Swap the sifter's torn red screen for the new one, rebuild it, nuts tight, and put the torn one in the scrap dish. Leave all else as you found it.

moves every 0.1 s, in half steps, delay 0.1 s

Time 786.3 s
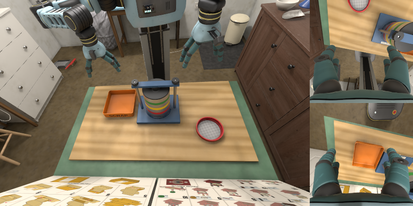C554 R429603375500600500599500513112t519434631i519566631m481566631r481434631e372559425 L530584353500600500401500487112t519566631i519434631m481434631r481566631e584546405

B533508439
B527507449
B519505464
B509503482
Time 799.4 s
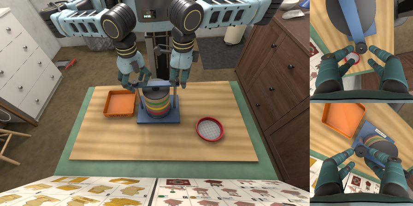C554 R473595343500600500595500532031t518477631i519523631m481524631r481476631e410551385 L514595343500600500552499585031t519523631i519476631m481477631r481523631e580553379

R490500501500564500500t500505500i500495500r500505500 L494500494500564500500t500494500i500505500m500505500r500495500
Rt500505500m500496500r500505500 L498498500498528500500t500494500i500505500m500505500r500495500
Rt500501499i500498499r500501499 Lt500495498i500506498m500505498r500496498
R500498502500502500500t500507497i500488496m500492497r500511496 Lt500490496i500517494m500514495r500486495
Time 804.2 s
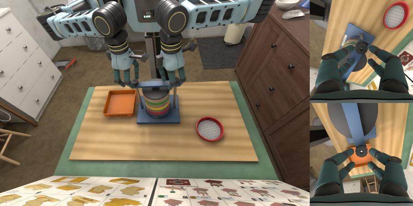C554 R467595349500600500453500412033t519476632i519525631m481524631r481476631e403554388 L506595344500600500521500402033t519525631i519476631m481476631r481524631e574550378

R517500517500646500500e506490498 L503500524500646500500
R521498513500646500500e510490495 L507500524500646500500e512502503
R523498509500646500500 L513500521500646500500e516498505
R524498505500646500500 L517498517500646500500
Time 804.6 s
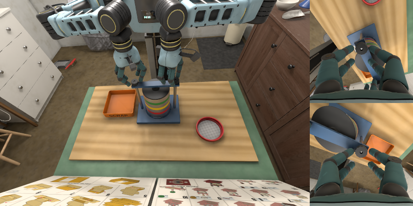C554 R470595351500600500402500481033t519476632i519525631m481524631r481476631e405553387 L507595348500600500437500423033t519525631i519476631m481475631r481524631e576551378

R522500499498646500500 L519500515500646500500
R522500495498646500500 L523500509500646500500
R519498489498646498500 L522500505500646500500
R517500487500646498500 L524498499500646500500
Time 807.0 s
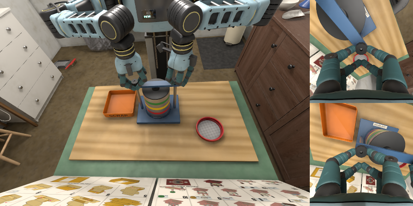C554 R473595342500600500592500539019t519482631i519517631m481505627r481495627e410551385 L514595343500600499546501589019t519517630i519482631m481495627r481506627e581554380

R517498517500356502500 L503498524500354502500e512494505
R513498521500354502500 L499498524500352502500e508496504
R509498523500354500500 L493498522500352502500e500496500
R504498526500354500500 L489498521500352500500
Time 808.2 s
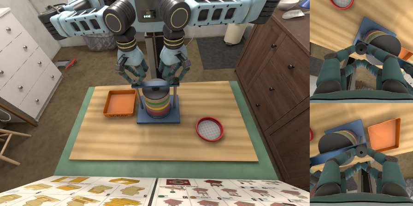C554 R472595351500600499400500507019t519482631i519517631m481505627r481495627e405554387 L507595349500600500419500441019t519517631i519482631m481495627r481506627e577552378

R478498495500354500500 L489498485498354500500e482488495
R481498491500354502500 L493498482498354500500
R483498487500354502500 L497498480498354502500
R487498483500354500500 L503496480500354502500
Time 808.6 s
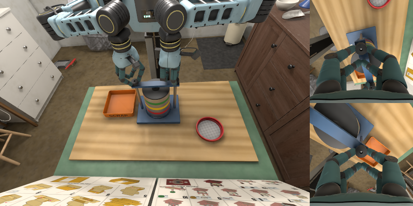C554 R468595350500600500432500427019t519482631i519517631m481505627r481495627e403554388 L506595345500600499495499400019t519517631i519482631m481495627r481506627e575550378

R493498480500354500500 L507496482500354502500
R497498480500354500500 L511498483500354500500
R503498480498354500500 L515498487500354500500
R507498480500354500500 L519498491500354500500
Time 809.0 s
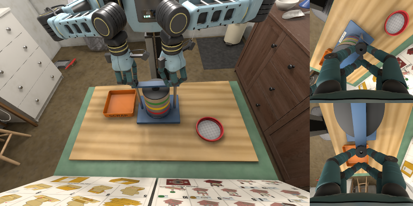C554 R467595346500600500514500401019t519482631i519517631m481505627r481495627e404555387 L507595342500600500574500433019t519517631i519482631m481495627r481506627e574549378

R509498483500376500500t500509497i500486495m500493497r500507497 L518496495500376500500t500491497i500513495m500507497r500493497
R507498492500416500500t500501500i500501500m500501500r500501500 L512498497500416500500t500499500i500499500m500501500r500501500
R506498498498456500500t500498500i500502500m500502500r500498500 L506498500500456500500t500502500i500498500m500498500r500502500
Rt500496500i500504500m500504500r500496500 L502498502498482500500t500504500i500496500m500496500r500504500
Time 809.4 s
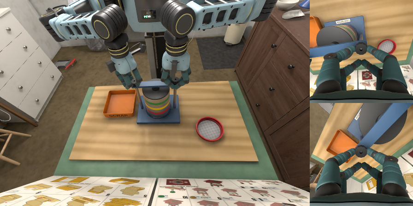C554 R468595344500600500565500424022t519481631i519519631m481507628r481494628e406555386 L510595341500600500599500484022t519518631i519480631m481494628r481507628e576549378

Rt500493499i500506499m500511501r500488501 Lt500507500i500493500m500488501r500510501
Rt500493500i500506500m500513503r500487503 Lt500507500i500494500m500486503r500513503
Rt500498500i500503500m500512503r500488503 Lt500503500i500498500m500487503r500512503
Rm500508502r500491502 Lm500491502r500509502
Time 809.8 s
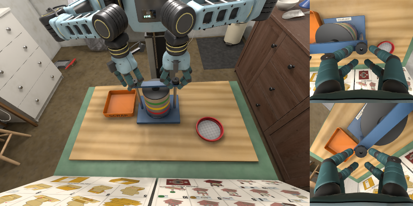C554 R468595343500600499568500427035t519474631i519525631m481519630r481482630e406555386 L510595341500600499599500488035t519526631i519474631m481481630r481519630e576549378

R496498506500526500500m500505501 L496498504500526500500r500505501
R493498512500574500500e492494504 L488498507500574500500r500503501
R491498519500616500500e488492507 L483498511502616500500
R493498522500638500500 L483500515500638498500
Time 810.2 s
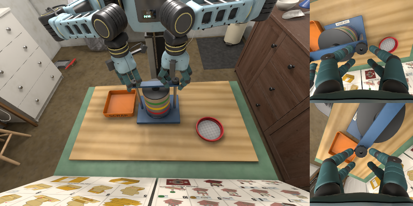C554 R467595345500600499538500408034t519475631i519525631m481523631r481477631e405554387 L508595341500600500589500454034t519525631i519475631m481477631r481524631e575549378

R497500524500644500500m500501500 L485500519500644498500
R504500526500646500500 L489498521500646500500e494496498
R509500523500646500500 L493498522500646500500
R513498521500646498500 L497498524500646500500
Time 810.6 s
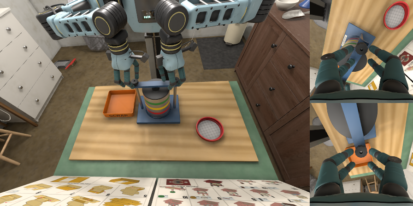C554 R467595349499600500453500412033t519475631i519525631m481524631r481476631e403554388 L506595344500600500521500402034t519525631i519475631m481476631r481524631e574549378

R517498517500646498500 L504500526500646500500
R521498515500646500500 L507500524500646500500
R523500511500646500500 L513500521500646500500
R522500505500646500500 L517500517500646500500
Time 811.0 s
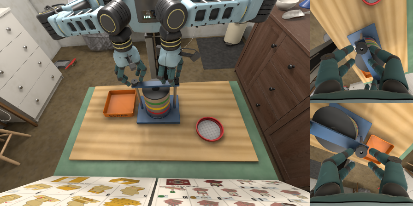C554 R470595351500600500402500481033t519475631i519525631m481524631r481476631e405554387 L507595348500600500437500423034t519525631i519475631m481476631r481524631e576551378

R522500499500646500500 L519500515502646500500
R522498495500646500500 L521498511502646500500
R519498491500646500500 L522498505500646500500
R517498487500646500500 L524498501500646500500
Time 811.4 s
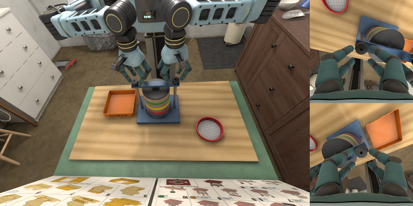C554 R474595350500600500424500565033t519475631i519525631m481524631r481476631e408553385 L510595350500600500400500501034t519525631i519475631m481476631r481524631e580552379

R511500483500646500500e516492493 L522500495500646500500
R507500482500646500500e516492493 L519500491500646500500
R501500480498646500500e512490495 L515500487500646500500
R497500480498646500500 L513500483500646500500
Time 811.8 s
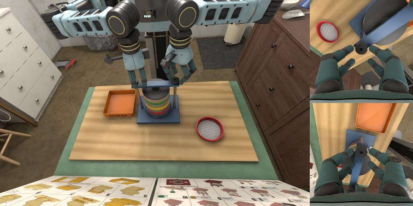C554 R476595346500600500503500600033t519475631i519525631m481524631r481476631e410552384 L514595348500600500438500578034t519525631i519475631m481476631r481524631e582553380

R493498480498646500500 L507498482500646500500
R489498483500646500500 L503498480500646500500
R483498487500646500500 L497498480500646500500
R479498491500646500500 L493500480500646500500
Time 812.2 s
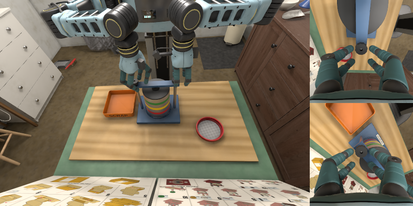C554 R474595343500600500580500560033t519475631i519525631m481524631r481476631e411551384 L515595344500600500522500598034t519525631i519475631m481476631r481524631e581553380

R482498495500624500500t500511500i500489500m500490500r500510500 L491500485500624500500t500489500i500511500m500510500r500495500
R488500499500584500500t500504499i500493499m500494499r500505499 L494500492500584500500
R494500500500544500500t500503500i500496500m500497500r500503500 L498498496500544500500t500495500i500505500m500504500r500495500
R498500502t500499500i500500499m500496501r500504501 Lt500501499i500499500m500504500r500495500
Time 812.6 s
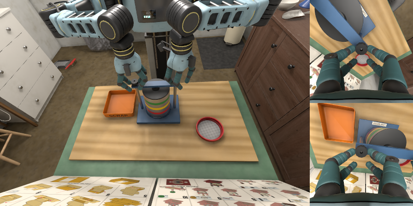C554 R472595342500600500600500506025t519480631i519520631m481518630r481482630e409551385 L513595342500600501573499569023t519519632i519480632m481484631r481520631e579554379

Rm500497501r500503501 Lr500495500
Rm500496500r500504500 Lt500497499i500504499m500501500r500499500
Rt500506498i500491498m500493497r500507497 Lt500490498i500514496m500509497r500491497
Rt500513496i500481494m500484493r500515493 Lt500484495i500523491m500517492r500482492
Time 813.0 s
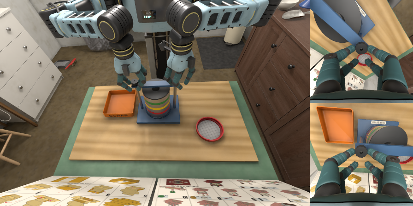C554 R471595342500600500600500504024t519480631i519520631m481514631r481486631e409551385 L513595342500600501574499567022t519519631i519481631m481487630r481516631e579554379

R504498504500474500500t500518493i500473488m500477488r500523488 L502498506500472500500t500481492i500528487m500522488r500477488
R510498505500426500500m500482490r500518490 L507498514500426500500m500516491r500484491
R517498509500384500500t500517493i500474488r500514493 L507498520500384500500t500481492i500528487r500487493
R519498513500362500500m500486493 L507498524498362500500
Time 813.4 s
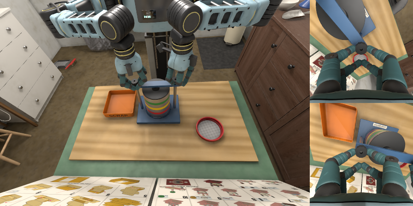C554 R473595342500600500592500538020t519482630i519518630m481505627r481494627e410551385 L514595343500600501546499589019t519517631i519482631m481495626r481506627e580554379

R517498517500356500500 L502498526500354500500e512494505
R513498521500354500500 L497498524500354500500
R509498523500352500500 L493498522500354500500
R504498526500354500500 L487498521500354500500
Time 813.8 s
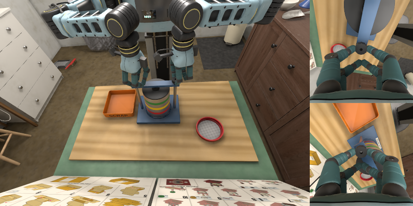C554 R476595345500600500529500596020t519482630i519518630m481505627r481494627e411552384 L514595347500600500460500592019t519517631i519482631m481495626r481506627e582553380

R497498524500354500500 L483498519500352500500
R493498524500354500500 L481498515500352500500
R489498523500354500500 L479498509500354500500
R485498519500354500500 L478498505500354500500
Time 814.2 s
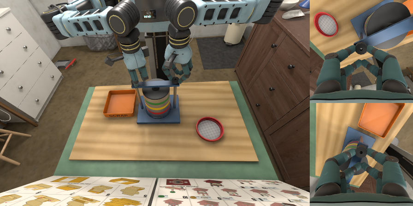C554 R475595349500600500443500582020t519482630i519518630m481505627r481494627e409553385 L511595350500600500404500526019t519517631i519482631m481495626r481506627e580552380

R481498515500354500500 L478498499500354500500
R479498511502354500500 L480498495500354500500
R478498505502354500500 L481498491500354498500e478488493
R478498501500354500500 L483498487500354498500
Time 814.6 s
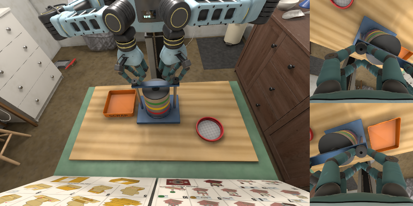C554 R472595351500600500400500507020t519482630i519518630m481505627r481494627e405554387 L507595349500600501419500442019t519517631i519482631m481495626r481506627e577551378

R478498497500354500500 L489498485500352500500
R479498491500354500500 L493498482498352500500
R483498487500354500500e496498502 L499498480498354500500
R487498485500354500500e500498500 L503498482500354498500
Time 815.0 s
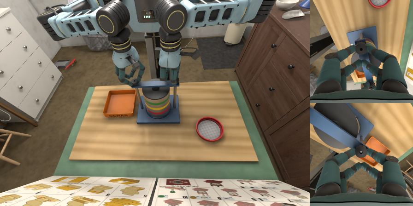C554 R468595350500600501432500427020t519482630i519517630m481505627r481494627e403554388 L505595345500600500495500400019t519517631i519482631m481495626r481506627e574550378

R493498482500354500500e504498498 L507498482500354498500
R497498480500354500500e508500496 L511498483500354500500
R501498480500354500500 L515498487498354500500
R507498482500354500500 L519498491498354500500
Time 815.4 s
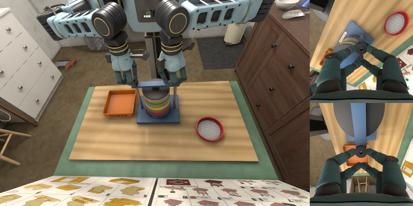C554 R467595346500600500514500401020t519482630i519517630m481505627r481494627e404554387 L507595342500600500575500433019t519517631i519482631m481495626r481506627e574549378

R509498485500376500500t500508497i500486495m500493496r500507496 L518498495500376500500t500490497i500515495m500507497r500493497
R507498492500416500500t500499500i500499500m500501500r500501500 L512498499500416500500t500501500i500501500m500499500r500499500
R504498498500456500500t500498500i500502500m500502500r500498500 L506498502500456500500t500502500i500498500m500498500r500502500
Rt500496500i500504500m500504500r500496500 Lt500504500i500496500m500496500r500504500
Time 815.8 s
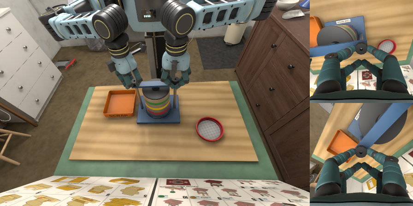C554 R468595343499600500567501425024t519480631i519519631m481507628r481493627e406554386 L509594341500600500599500486023t519520631i519480632m481493627r481507628e576548378

Rt500494500i500506500m500511501r500489501 Lt500506499i500493499m500489501r500511501
Ri500506500m500513503r500487503 Lt500507500m500487503r500513503
Rt500499501i500503500m500512503r500487503 L500500502500500500500t500503500i500498500m500487503r500512503
Rm500509502 Lm500491503r500508502
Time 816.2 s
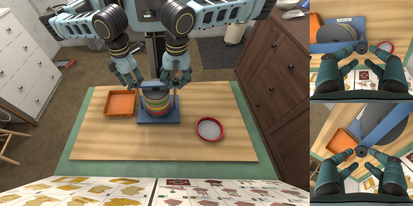C554 R468595344499600500568501427035t519475631i519525631m481519630r481482630e406554386 L509595341500600500599500488035t519526631i519474631m481482629r481519630e576548378

R498498506500526500500t500501500r500494501 L496498504500526500500t500499500i500501500m500494502r500505501
R495498512500574500500 L490498507500574500500t500499500
R493498518498616500500 L485498511500616500500
R493500522498638500500 L483500515500638500500
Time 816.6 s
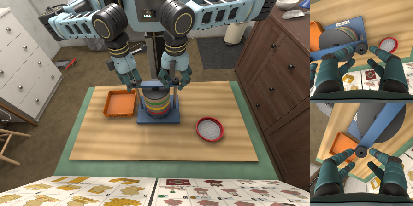C554 R467595345499600500538501408034t519476631i519525631m481524631r481476631e405554387 L508595341500600501589500454033t519525631i519476631m481476631r481523631e575549378

R497500524498644498500 L483500519500644500500m500499500
R503500524500646498500 L487500521500646500500
R509498523500646498500e498494502 L493498522500646500500
R513498521500646500500 L499498524500646500500
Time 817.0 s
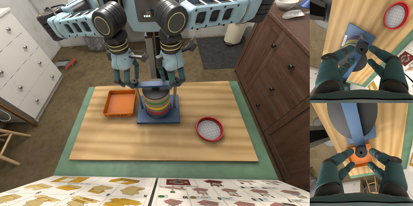C554 R467595348500600500463500407034t519476631i519525631m481524631r481476631e403555388 L506595344500600500531500405033t519525631i519476631m481476631r481524631e574549377

R517498519500646500500 L504498526500646502500
R521498515500646500500 L507498524500646502500
R523500509500646500500 L513500521500646500500
R522500503500646498500 L517500519500646500500
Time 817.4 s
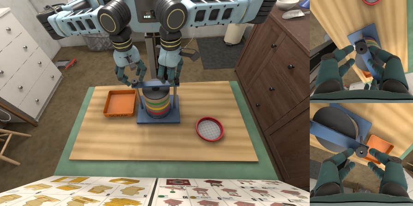C554 R471595351500600500402500481034t519476631i519525631m481524631r481476631e405553387 L507595348500600500437500423033t519525631i519476631m481476631r481524631e576551378

R522500499500646498500 L521500515500646500500
R522498495500646498500 L521498511500646500500
R519498491502646500500 L522498505500646500500e518498507
R517498487502646500500 L522500501500646500500
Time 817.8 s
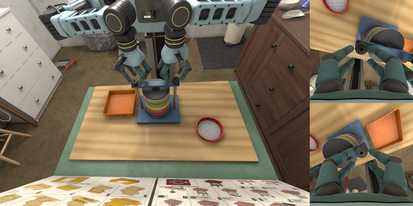C554 R474595350500600500424501565034t519476631i519525631m481524631r481476631e408553386 L510594350500600500400500501033t519525631i519476631m481476631r481524631e580552379

R513500483500646500500 L522500495500646500500
R507500482500646500500 L519500491500646500500
R503498480500646500500e512492495 L517498487500646500500
R497498480500646500500e508488498 L513500483500646500500
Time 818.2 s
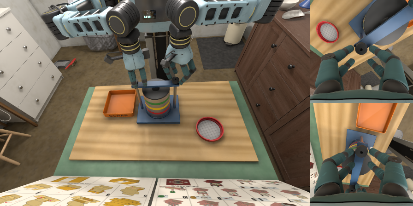C554 R476595346500600500503500600034t519476631i519525631m481524631r481476631e410552384 L514595348500600500438500578033t519525631i519476631m481476631r481524631e582552380

R493498480500646500500 L507500482500646500500
R487500483500646500500 L503500480500646500500
R483498487500646500500 L497498480500646500500
R479500491500646500500 L493498480500646500500
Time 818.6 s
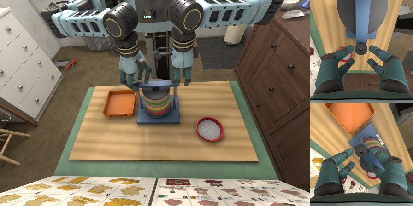C554 R474595343500600500580500560034t519476631i519525631m481524631r481476631e411551384 L515595344500600500522500598033t519525631i519476631m481476631r481524631e581553380

R482500495500624500500t500510500i500489500m500490500r500510500 L491498485500624500500t500489500i500510500m500510500r500490500
R488500499500584500500t500502499i500495499m500496499r500504499 L494498492500584500500t500497500i500505499m500505499r500496500
R494498500500544500500t500503500i500497500m500497500r500503500 L498498496498544500500t500497500i500504500m500504500
R498498502t500499500m500496500r500504500 Lt500501500i500500499m500505500r500496500
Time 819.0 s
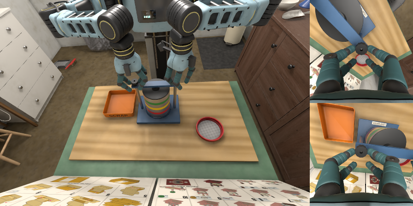C554 R472595342500600500600500505026t519479631i519520631m481519630r481481630e409551385 L513595342500600501573500569025t519521631i519479631m481481631r481519631e579553379

Rt500499501m500497501r500503501 L500500502
Rt500499500m500496500 L500500504500500500500
Rt500501500i500498500m500499500 Lt500496499i500505499m500503499r500498499
Rt500506499i500491498m500493498r500507498 Lt500492497i500511497m500508496r500493497
R504500504500472500500t500505500i500495500m500498500r500502500 L502498506500472500500t500489496i500517495m500513494r500487495
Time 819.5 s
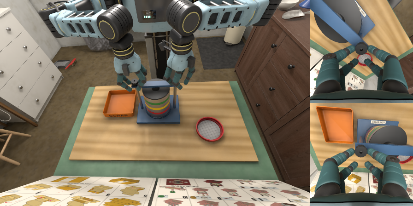C554 R472595342500600500600500503026t519478631i519520631m481515631r481484631e409551385 L513595342500600500574500567024t519520631i519480631m481486631r481515630e579553379

R512498507500426500500t500501500i500498500m500499500r500502500 L507498512500426500500i500517494r500488495
R519498509498384500500t500505498i500492497m500495498r500506498 L509498517500384500500t500489496i500517494m500508496
R519500513498362500500t500509496i500485494m500489495r500512495 L507498524500362500500t500489497m500505498
R517500517498356500500t500511496i500483493m500487494r500513494 L504498526500356500500
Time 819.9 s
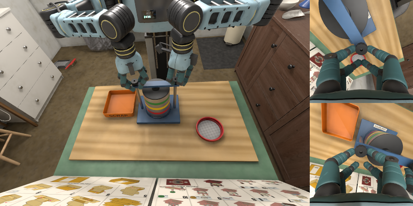C554 R474595342500600500588500548023t519480631i519519631m481511630r481489630e410551384 L514595344500600500536500593021t519519630i519481630m481494627r481507627e581554380

R513498521500354500500t500511496i500483493m500490495r500510495 L500498526500354500500e504492502
R509498523500354500500i500483494m500492497 L493498524500354500500
R503498524500354500500m500493497r500507497 L489498523500352500500
R497498524498354500500 L485498519500354500500
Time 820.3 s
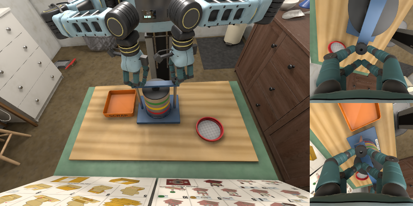C554 R476595346501600500518500598022t519481630i519518631m481506627r481494628e410552384 L514595348500600500450500587021t519518631i519481631m481494627r481507627e582553380

R493498522498354500500 L483498515500354500500
R489498521498354500500 L479498511500354500500
R485498519500354502500 L478498505500354500500
R483498515500354500500 L478498501500354500500
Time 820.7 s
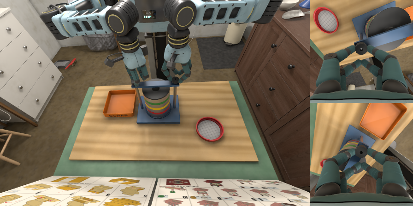C554 R475595350501600500435501576021t519481630i519519631m481506628r481494628e408553386 L511595350500600500401500516021t519518631i519481631m481494627r481507627e580552379

R481498511500354500500 L480498497500354500500
R478498505498352500500 L481498491500352500500
R478498501498352500500 L483498487498354500500
R480498495498354500500 L487498485498354500500
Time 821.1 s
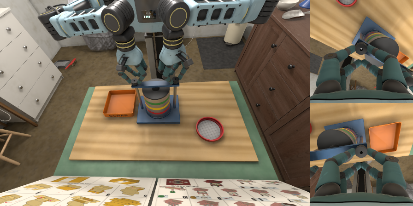C554 R471595351500600500400500496021t519481630i519519631m481506628r481494628e404554387 L507595349500600501426501433021t519518631i519481631m481494627r481507627e576551378

R481498491500354500500e490498505 L491498483498354500500e482490495
R485498487500354500500 L497498480500354500500e486488497
R487498483500354500500 L503498480500354500500
R493498480498354500500 L507498482500354500500
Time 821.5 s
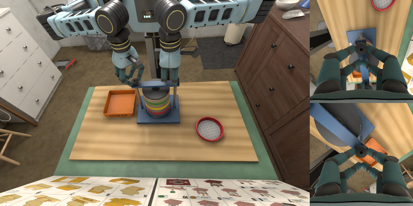C554 R468595349500600500440500420021t519481630i519518631m481506628r481494628e403554388 L505595345500600500506500400021t519518631i519481631m481494627r481507627e574550378

R497498480498354500500 L513498483500354500500
R503498480498354500500 L517500485500354500500
R507498480500354500500 L519500489500354500500
R507498486500380500500 L518498493500380498500
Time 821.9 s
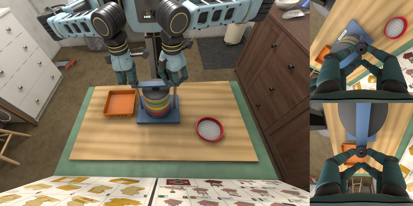C554 R467594346500600500514500401021t519481630i519518631m481506628r481494628e404554387 L507594342500600501575500433021t519518631i519481631m481494627r481507627e574549378

R506494492500428500500 L512494499500428500500
R504494498498470500500 L504492502500470500500
hold
Rt500506499i501487495m500498499r500503499
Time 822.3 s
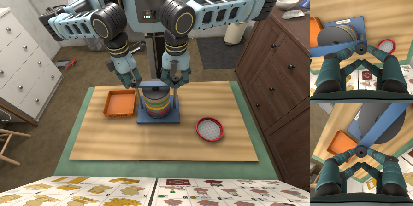C554 R468594343501600500563500423021t519481630i519518631m481506628r481494628e406554386 L509594341500600501598500482021t519518631i519481631m481494627r481507627e575548378

Rt500503500i501491497m500501501r500499501
Ri501491497
Ri501492498
R498486504i501493498 L500486502
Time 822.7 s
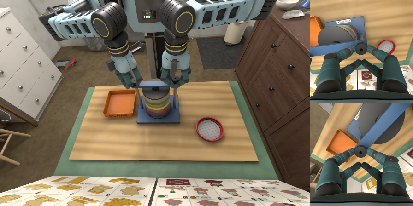C554 R468594343500600500563499423023t519479631i519518631m481507629r481493629e406554386 L509594341500600501598500482021t519518631i519481631m481494627r481507627e575548378

R498464502 L502466504t500491497i500515495m500504499r500496499
R485444489500512500500i501493498m500501500r500499500e504470500 L520446505498504500500m500503499r500497499
R464436466500534500500i501493498e504450502 L555438507498508500500t500492497
R440456444500564500500i501494498e496458506 L595456508500518500500i500514495
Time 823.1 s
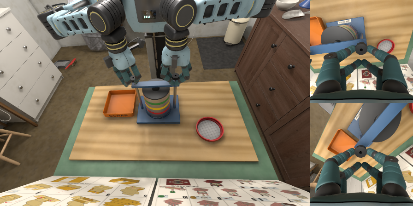C554 R466588342501600500560499420023t519480631i519518631m481508629r481492629e406549387 L511588341500600500598500480021t519518631i519481631m481494627r481507628e578545379

R428490430500596500500i501494498e496478504 L625490510500530500500
R430532434500618500500i501493498 L625540510502540498500
R445570447500628502500t500506498i501491497m500498499r500502499 L603588508502546498500
R462596464498632502500t500507498i501490497m500497499r500503499 L569626508502548498500
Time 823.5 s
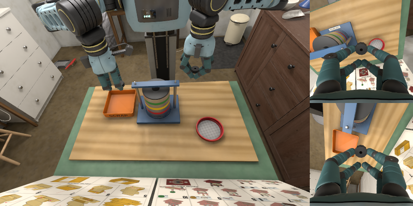C554 R455587331501600500506500400023t519480631i519518631m481508629r481492629e405548387 L531588342500600500593500463021t519518631i519481631m481494627r481507628e594549387

R477612481498632502500i501489496m500496498r500504498 L536646504500548498500
R488618493498632500500t499508497i501487495m500495498r500505498 L514654503500548498500
R494620500498632500500t499509497i501486495m500495498r500505498 L502656504500548500500
R498620502498632500500i501486495 L500654504500542500500
